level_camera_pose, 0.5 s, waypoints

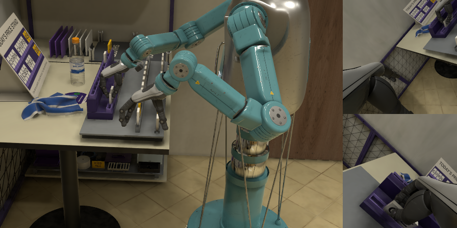R -201 736 1597, -6 100 -1, -100 -6 1, 5, tips 15 35 124, 24 55 126, 7 55 126. L -49 625 1164, 0 100 0, 98 0 -22, 96, tips 15 12 123, 21 -106 124, 4 -106 125. Base. Camera 1599, 2 45 89, 100 -4 0
R450684649494600499400494501005t500500500i500500500m500500500 L488656541500600500598500478096t500500500i500500500m500500500 B500500500

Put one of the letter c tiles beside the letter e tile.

R450681649494600499400494501023t500492500i500511500m500511500
